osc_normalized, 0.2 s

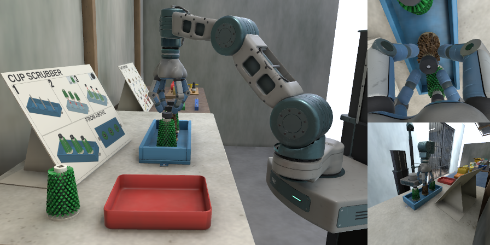R 414 -301 135, 0 0 -100, -29 96 0, 50, tips 0 -35 157, 34 0 157, 0 34 157, -34 0 157. Base. Camera 640 713 329, -26 -94 -23, -97 26 2

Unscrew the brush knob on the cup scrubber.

[0.000, 0.004, -0.006, 0.000, 0.000, 0.000, 0.35, 0.000, 0.000, 0.000, 0.000, 0.000, 0.000, 0.000, 0.000, 0.000, 0.000, 0.000, 0.000, 0.000, 0.000, 0.000]
